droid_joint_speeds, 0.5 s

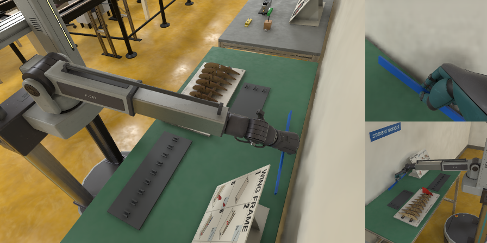R joints -7 80 294 33 -42 -17, 911 202 42, 0 37 -93, 97 22 9, 1, tips 16 41 121, 23 60 122, 6 54 123, -8 28 64, -17 31 56. Torso joints 714. Base. Camera 841 -403 794, -36 58 -74, 91 41 -12

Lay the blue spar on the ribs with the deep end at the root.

[-0.11, 0.02, -0.084, -0.09, 0.07, 0.16, 1.00, -0.002, 0.000, 0.000, 0.000, 0.000, 0.000, 0.000, 0.000, 0.000, 0.000, 0.000, 0.000, 0.000, 0.000, 0.000, 0.000, 0.000, 0.000, 0.000]
